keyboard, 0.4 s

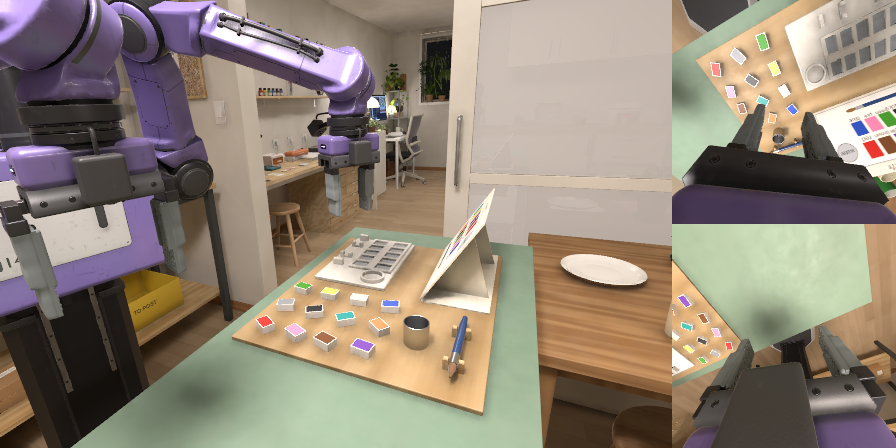R -209 141 300, 0 100 0, -68 0 -73, 94. L 18 169 614, -1 100 1, 87 0 49, 52. Base. Camera 371, -2 31 95, 100 5 0

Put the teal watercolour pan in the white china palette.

L> a13 f78 s44 e9 x11
